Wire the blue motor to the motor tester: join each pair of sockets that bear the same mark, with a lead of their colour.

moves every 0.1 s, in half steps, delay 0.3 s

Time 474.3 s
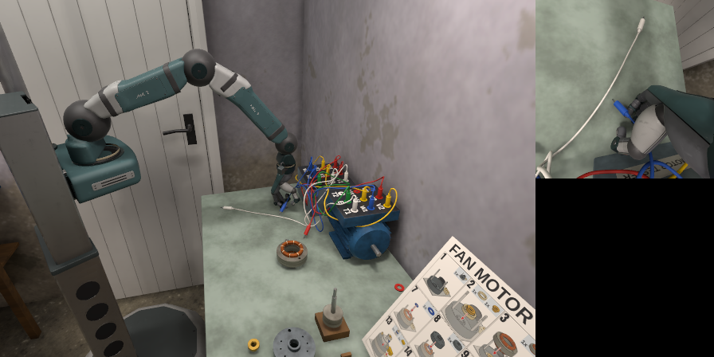C529 R520658480549581467432559544011t517529606i518566608m506544574e455536475

hold
hold
hold
hold
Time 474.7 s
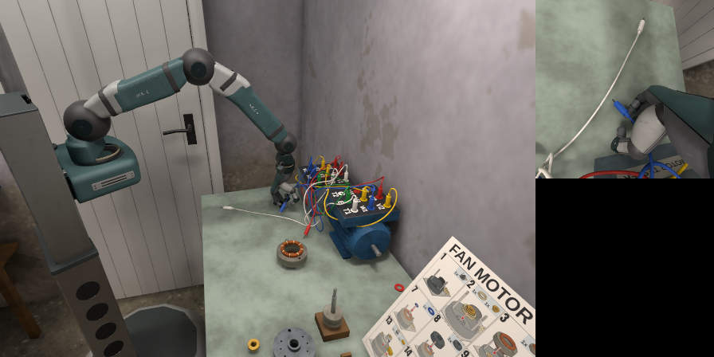C529 R520658480549581466432559544011t517528606i518565608m506544574e455536475

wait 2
R496498499501506496500
R493498499501514490500
R490498499504520484500
R490498499506526480500
R490498499508528477500
R490498499510530479500
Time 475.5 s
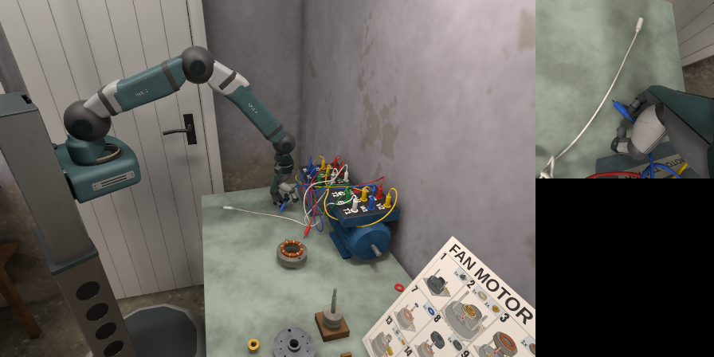C529 R518658480551578463440562550011t517528606i518565608m506544574e454533474

R490498499510530479500
R490500499511528480500
R490502499513528479500
R493502499514528480500
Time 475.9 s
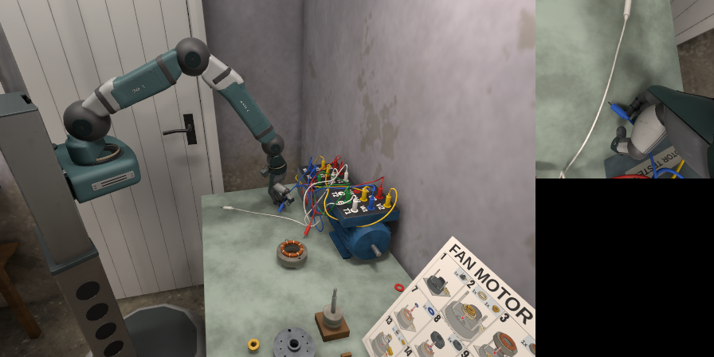C529 R517657479554573457461566564011t517528606i518565608m506544574e451528474

R493502499514528480500
R493502499516526482500
R493502499513522484500
R496502499510514490500
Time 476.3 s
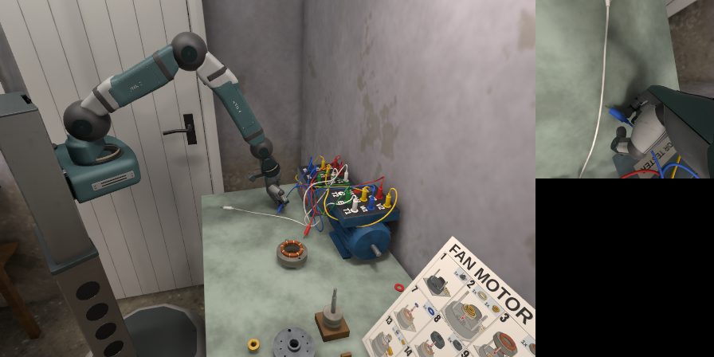C529 R515657479555569453485564576011t517528606i518565608m506544574e450525473

R497502500506508494500
R500500500
hold
hold
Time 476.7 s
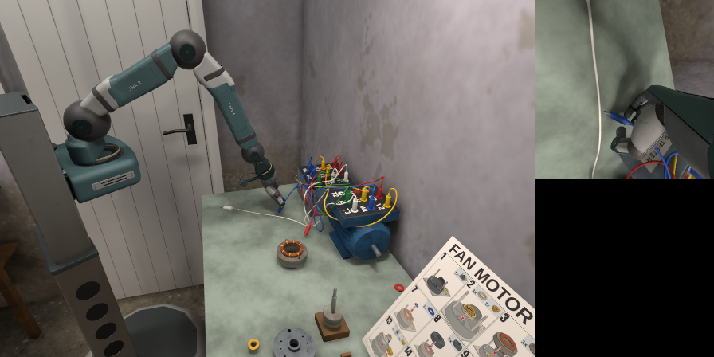C529 R514658478555568451503557582011t517528606i518565608m506544574e450525473

R499502499i500499499
R497506500t500503499i500496498m500500499
R496506499t500501500i500499500m499500500
R496506499t501504499i501497499m500500499
Rt501507498i501494498m500500497
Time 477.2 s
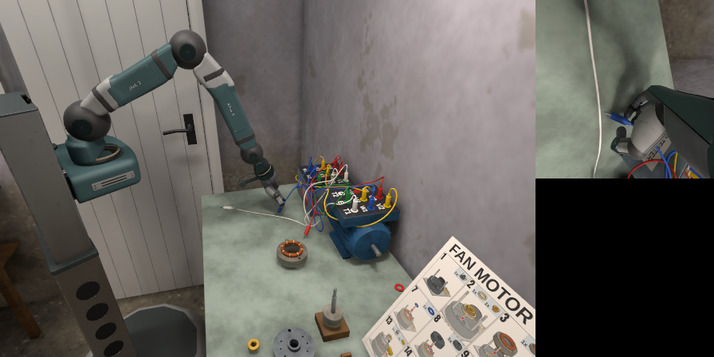C529 R514658478555568451504557582010t517529606i518564607m506544574e450525473

Rt500500501i500501500m500500501
Rt500497501
Rm500500502
Ri499502501
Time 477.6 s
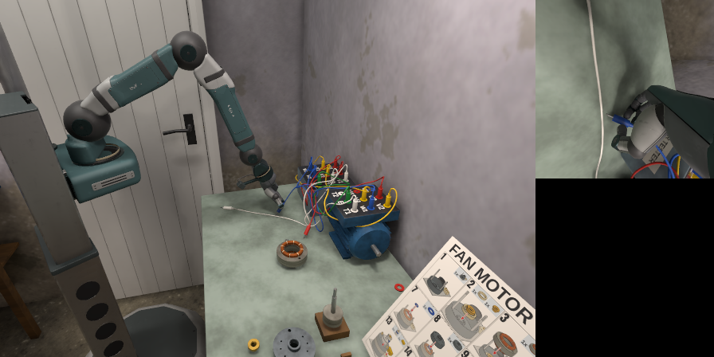C529 R513659478555568451504557582003t518534605i518560606m506543572e450525473

hold
Rt500505500i500497501
Ri500496501
Ri501495500
R501500499t500502500i501495500
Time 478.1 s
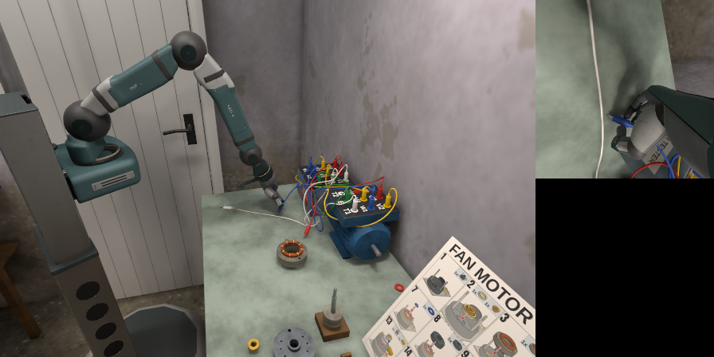C529 R513659478555568451504557582008t518530606i518563607m506543574e450525473

Rt500499499i500498499
Rt501504497i501494497m500500498
Rt501510494i502491494m500500497
Rt501511494i502490494m500500497
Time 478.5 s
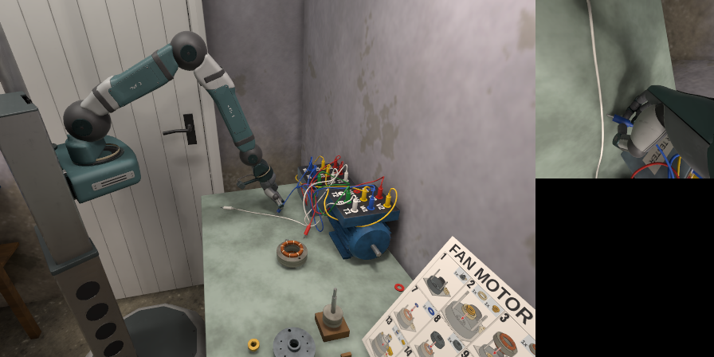C529 R513659478555568451504557582002t518534607i519558609m506543574e450525473

Rt501511495i502489494m500500497
Rt501511495m500500497
Rm500500497
Ri500489494m500500497
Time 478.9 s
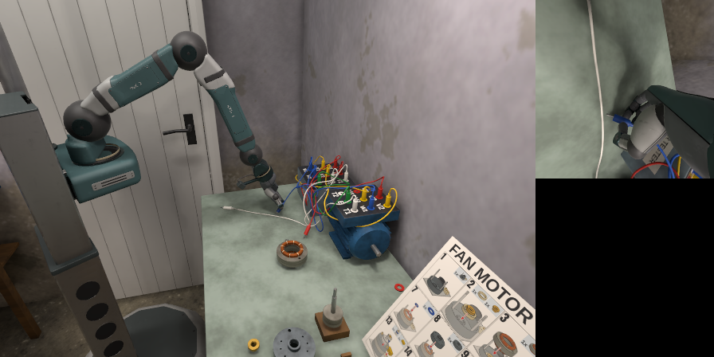C529 R513659478555568451504557582000t518536605i519557607m506543571e450525473

hold
Rm500500497
hold
Rm500500497
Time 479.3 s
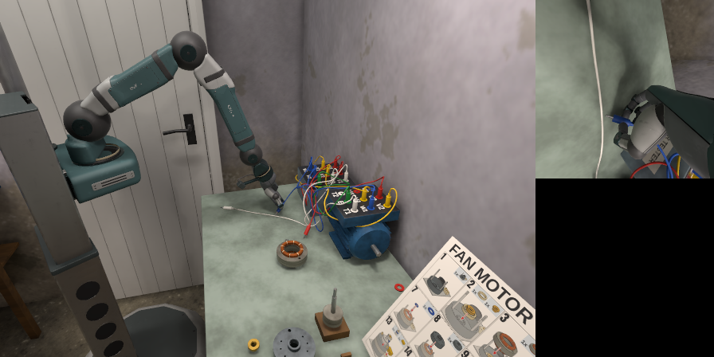C529 R513659478555568451504557582000t518536605i519557607m506543567e450525473

hold
hold
R494496497499500501500t502514492i503486492m500502499
R487490493500500503500t502515492
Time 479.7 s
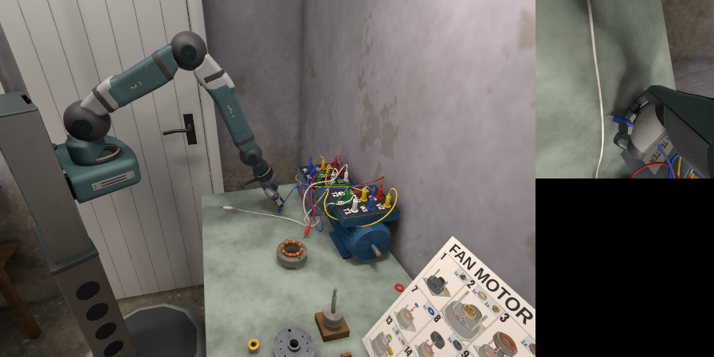C529 R513659478555568451504557582000t518536605i519557607m506543563e450525473

R479484487499502504500t502516491i503485491
R472480483497502508500
R460482477497502514500
R450486473496502518500
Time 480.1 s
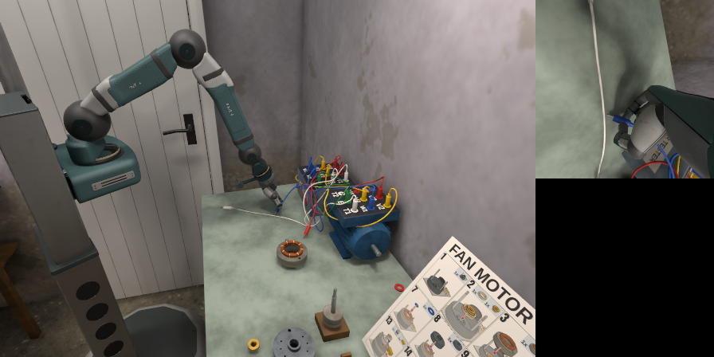C529 R511657476553568450503557582000t518536605i519557607m506545563e449523472

R442492468494502523500
R441494466496504524500
R442494465496504524500
R442496465496504521500
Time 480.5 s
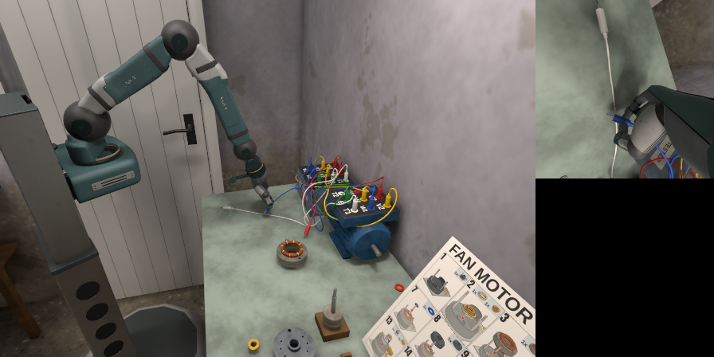C529 R498654470542574447495560580000t518536605i519557607m506545563e446517470

R442496465496504518500
R442498468497506514500
R443500469499506513500
R446500469499506510500
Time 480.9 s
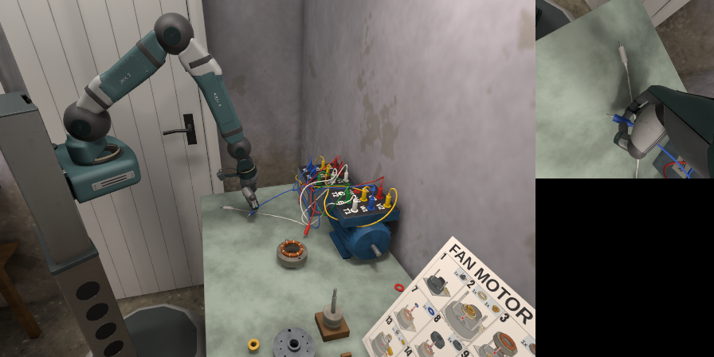C529 R487653464531577444489561578000t518536605i519557607m506545563e444513467

R446500469500506508500
R448500470500506508500
R456500476499506507500
R469500483500504506500
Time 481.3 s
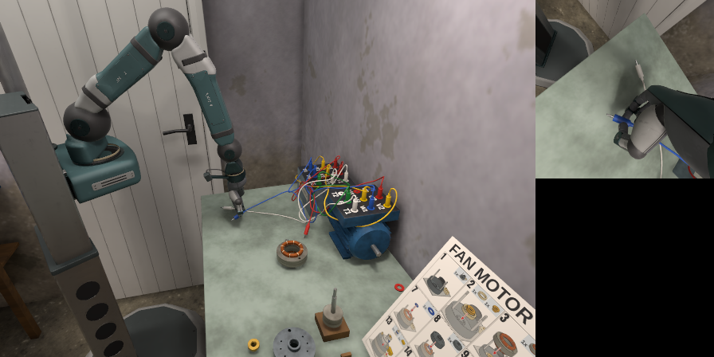C529 R473653457522579442488561578000t518536605i519557607m506545563e442511463

R484500490500502503500
hold
R499500499
hold
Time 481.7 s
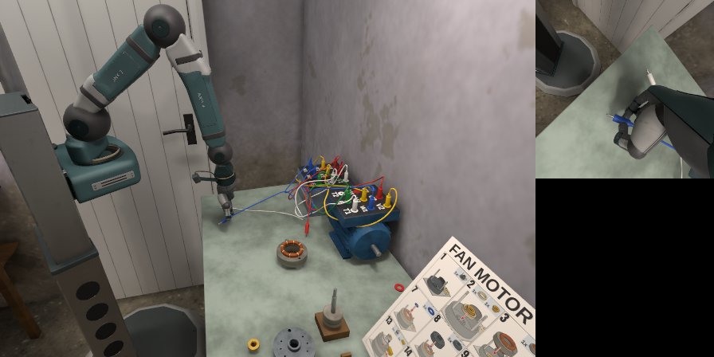C529 R468653454518579441488561578000t517536605i519557607m506545563e441509461

Rt503515492
hold
R496498490
R491496480500502500500
R486496466500504497500
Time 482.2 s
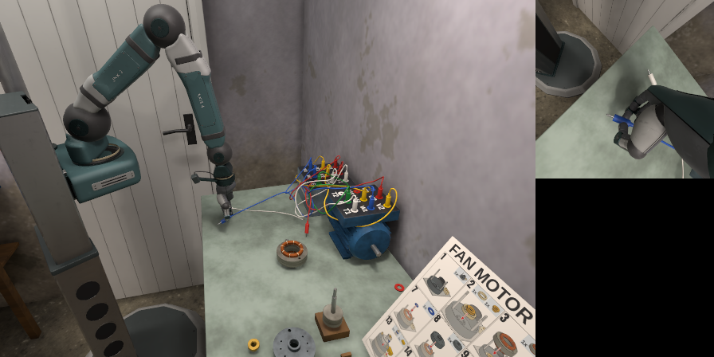C529 R468653453518579441488561578000t518536605i519557607m506545563e441509461

R484494456
R482494453499504499500
R482494453499504499500
R480494452499504499500
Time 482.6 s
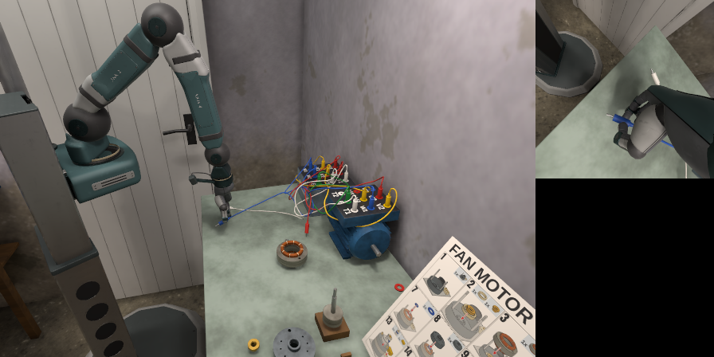C529 R465653448517579441490561579000t518536605i519557607m506545563e440508456

R482494453499504499500
R486494460500504497500
R489496472499502499500
R493498484
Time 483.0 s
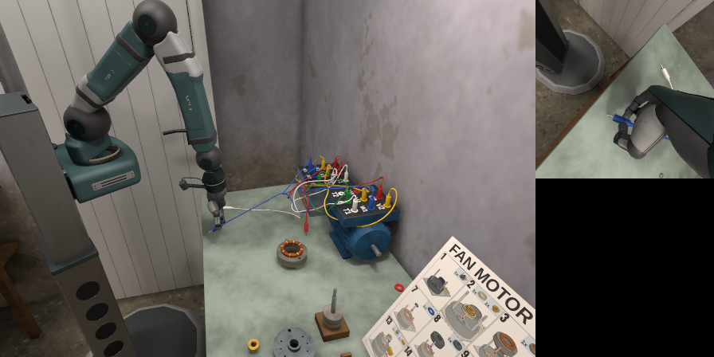C529 R461651438517578440493562578000t518536605i519557607m506545563e438506449

hold
hold
hold
hold
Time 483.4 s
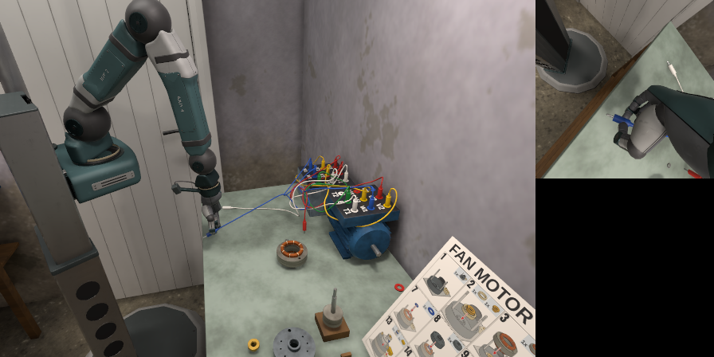C529 R460651433516578439495562578000t518536605i519557607m506545563e437506447

hold
hold
R514490508500500497500t503517491i503484490
R530476518500498497500
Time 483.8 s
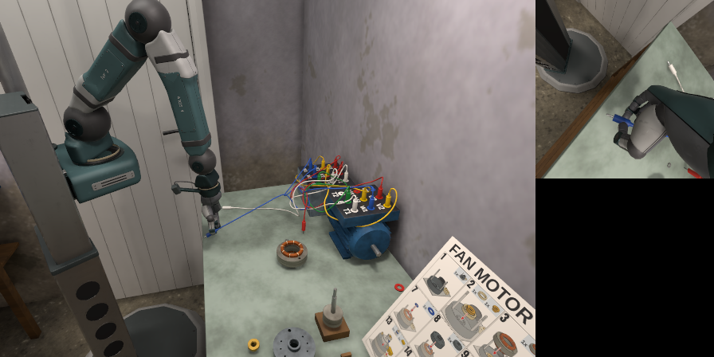C529 R460651433516578439495562578000t518536605i519557607m506545563e437506447

R548460531500494497500
R562450539501492496500
R569446544500494494500
R569446544501496496500
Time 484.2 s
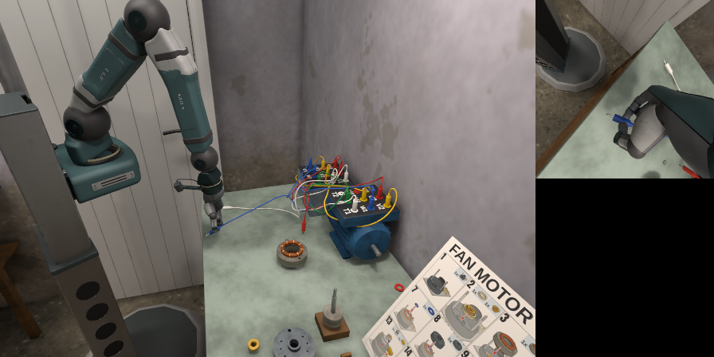C529 R464647436518577439495562578000t518536605i519557607m506545563e434503450

R571446542501496496500
R571444542501496496500
R575444544501498493500
R575448541501500490500
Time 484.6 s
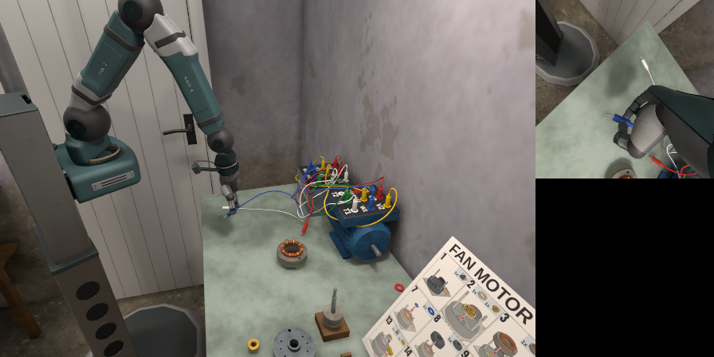C529 R479636445523577441493562578000t518536605i519557607m506545563e430499456

R565456534503504489500
R554466525501504490500
R548472520503504492500
R545474520503504492500
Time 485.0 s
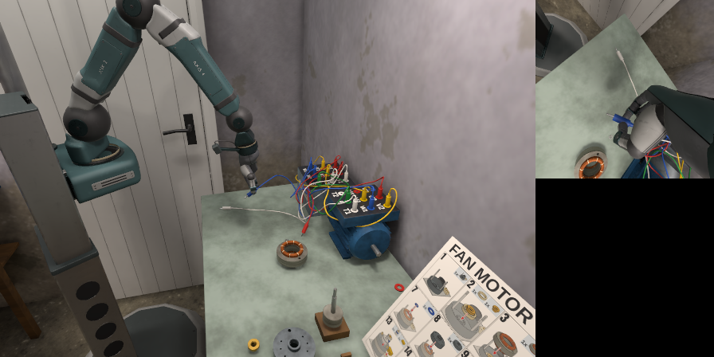C529 R495624454528576442496562579000t518536605i519557607m506545563e428498460

R548474520503504489500
R548474520503504489500
R547474518504504490500
R547474518504506490500
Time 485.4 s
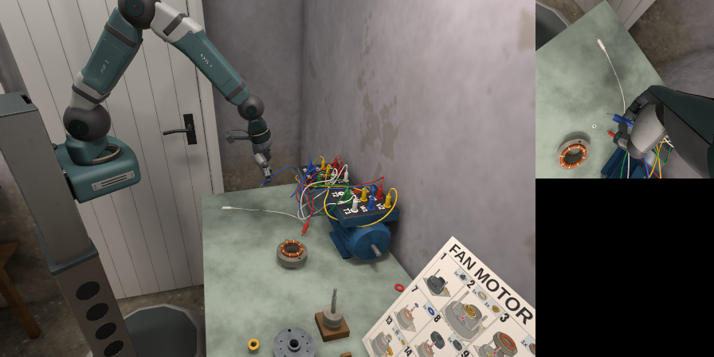C529 R506617459531575442504560580000t518536605i519557607m506545563e429498461

R548474520504506490500
R547474518503504489500
R548474517504504487500
R551474514506506486500
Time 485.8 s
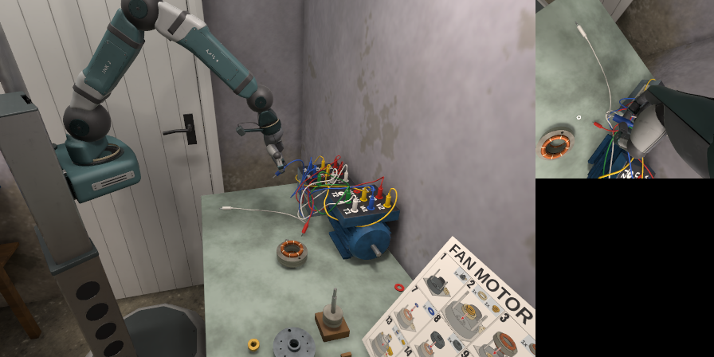C529 R516612462534575443510557581000t518536605i519557607m506545563e430500462

R564474510507510479500
R576476505510514470500
R581480501511514466500
R576484497511512466500
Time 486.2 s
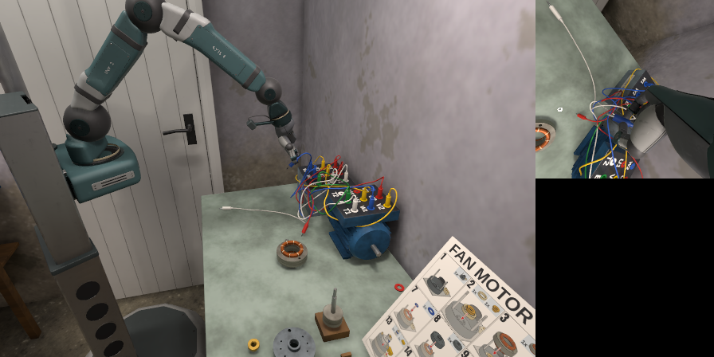C529 R527607465539573444519553582000t518536605i519557607m506545563e433502463

R572486496511512466500
R574486494511512466500
R569488490513512465500
R564492484511510463500
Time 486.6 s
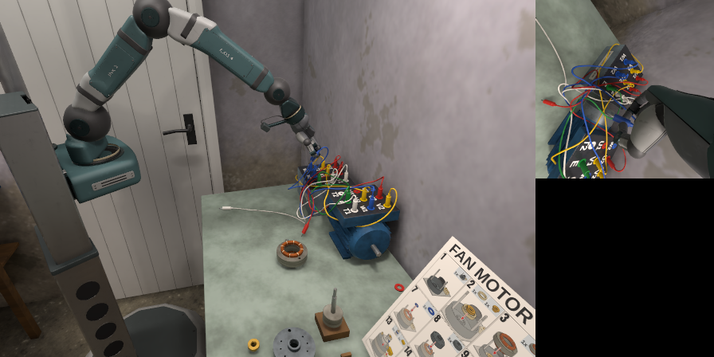C529 R546602465551566445541538583000t518536605i519557607m506545563e437505463

R557496477508510463500
R552500473508510463500
R551502472508508463500
R551504469508508463500
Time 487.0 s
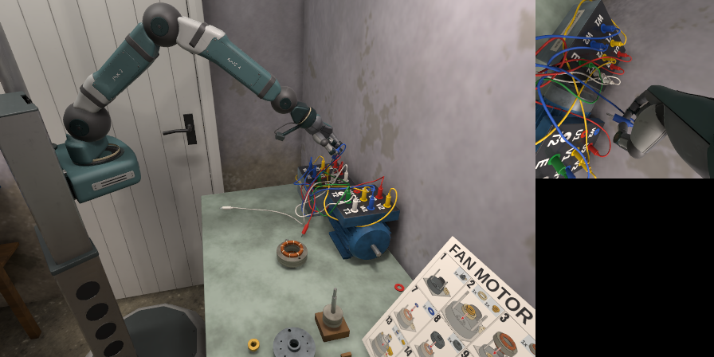C529 R560600462562556445555519581000t518536605i519557607m506545563e442511461

R549508467508508463500
R547514467507508465500
R540530469504506467500
R531544472501504473500
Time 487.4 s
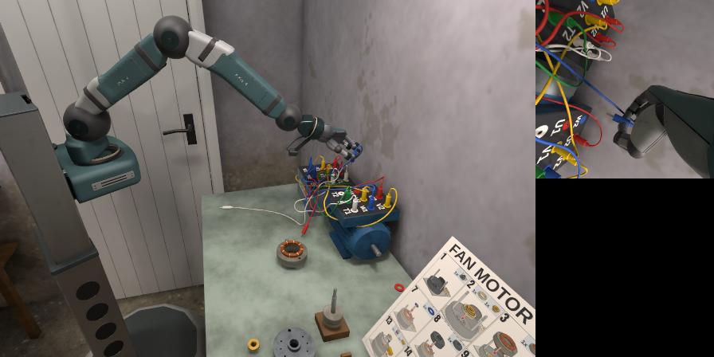C529 R572600455571542444563498578000t518536605i519557607m506545563e449520459

R518542482500502483500
R507528493
R500512500
hold
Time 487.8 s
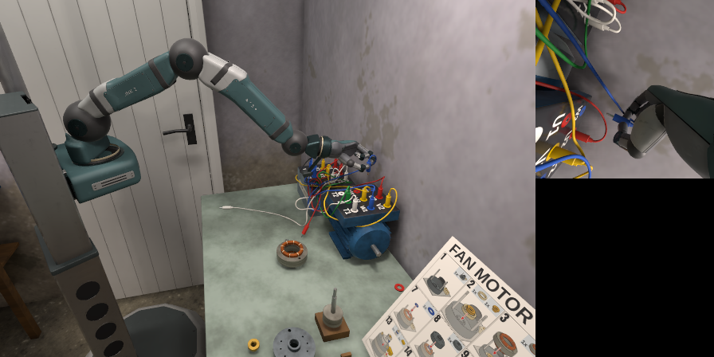C529 R578606449576530442564485576000t518536605i519557607m506545563e456533457

hold
hold
R504506496497500506500
R508510491494500508500
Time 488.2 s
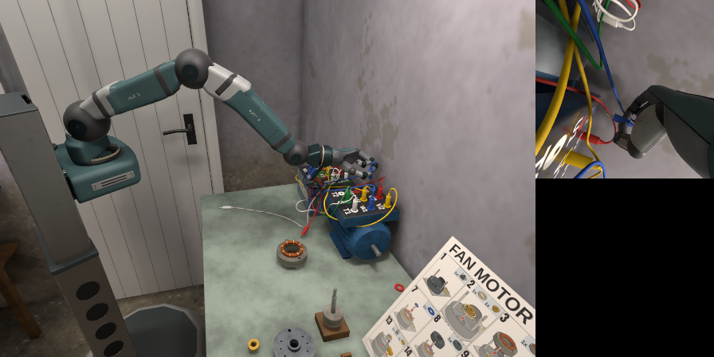C529 R579609449576529442563484576000t518536605i519557607m506545563e456534457

R510516490496500507500
R507522493499500504500
R503522497500500503500
R500518500
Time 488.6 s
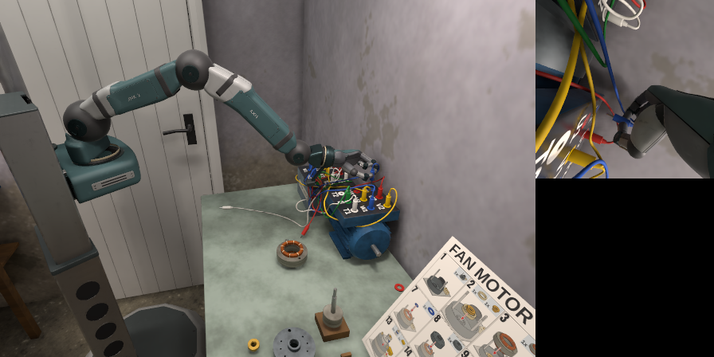C529 R580611448575531441564489576000t518536605i519557607m506545563e457536456

R500516500
R500510500
R500506500
hold
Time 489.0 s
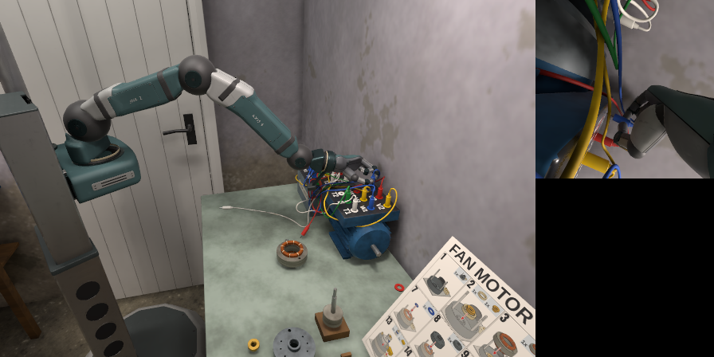C529 R580615447574532441564489576000t518536605i519557607m506545563e458539456

hold
R501508499t502519489i504481488
R503514500t502520488i504480487
R503518500t503520487i505480486
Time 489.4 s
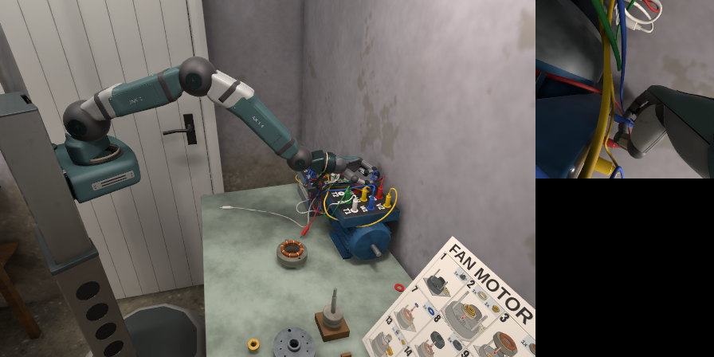C529 R580615447574532441564489576000t518536605i519557607m506545563e458539456

R501520499
R499522499
R499522499
Ri505479486
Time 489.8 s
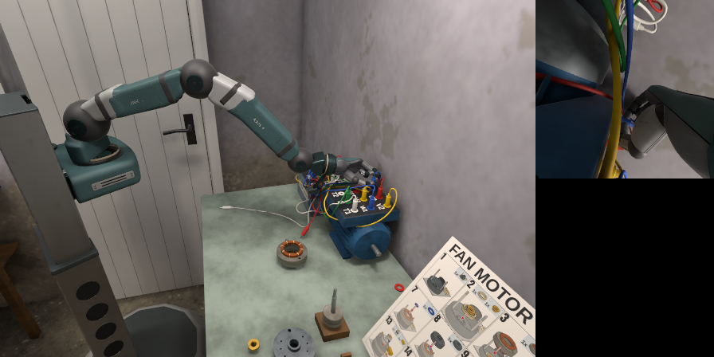C529 R581617447575531441564489576000t516537605i519557608m506545563e459541456

R501514499499500501500
hold
hold
R503502500500500500500
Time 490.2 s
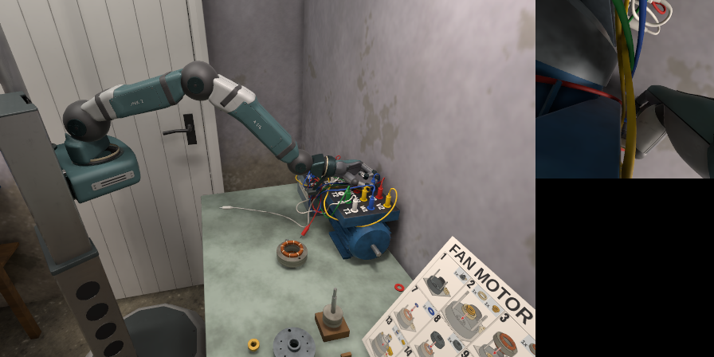C529 R581618447575531441564489576000t517537605i519557608m506545563e459542456

hold
hold
hold
R500500500
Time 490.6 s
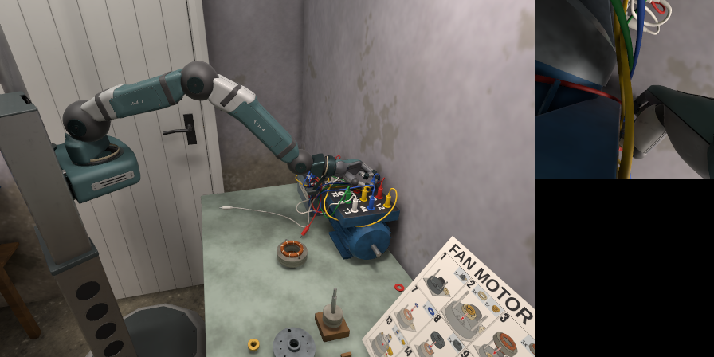C529 R581618448575531441564489576000t517536605i519556607m506545563e459541456

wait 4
R500500500
hold
hold
hold
R500504500t503520488i504481487
R500510500t502512493i503488492m500499504
R500514497499500501500t501501499i500500498m500499506
R500514497t501496502i500505500m500498507
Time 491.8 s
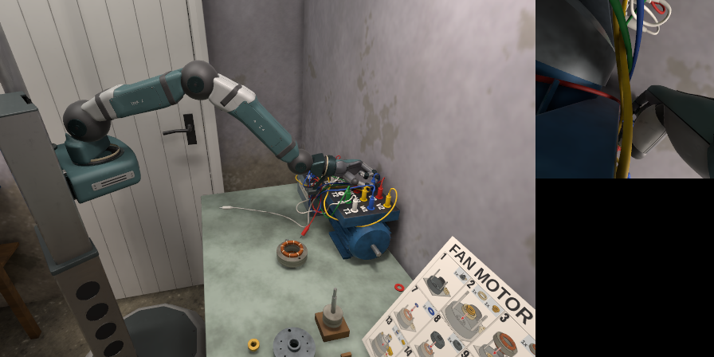C529 R581618448575531441564489576000t517536605i519556608m506545563e459541456

Rt501495502i499506500m500498505
Rm500499504
Ri499504501
Rm500500502
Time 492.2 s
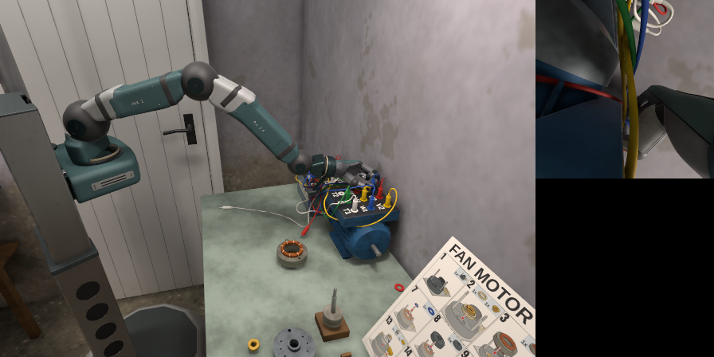C529 R581620447575531441564490576004t517533607i518561607m506543570e459542456

Rt500501499m500501502
R501500499m500501502
R501498499m500501503
R500496497
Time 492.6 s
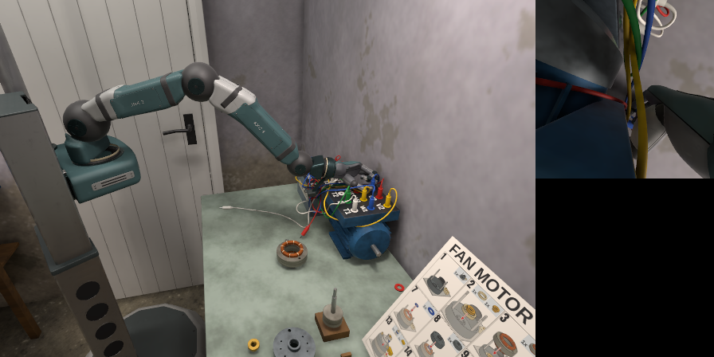C529 R581620448575531441564490576007t517531607i518562607m506542572e459542456

R499492499i500501501
R497492497
R492490503
R480488511500498500500m500500499
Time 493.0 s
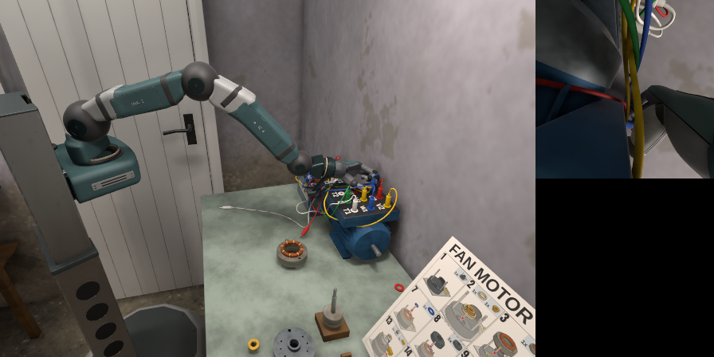C529 R580619448575531441564490576007t517532606i518563608m506543575e459541456

R470480521i500499500
R463466526500496500500
R462454527500496500500
R460444526500496500500i500499499
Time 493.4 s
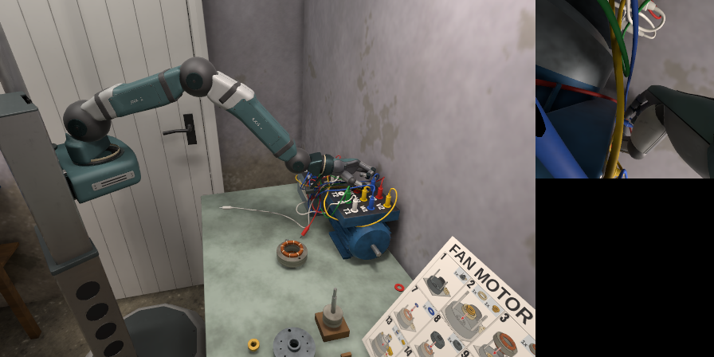C529 R577617449575531442564490577007t517532606i518564608m506543575e457536457

R466450520
R482470510
hold
hold
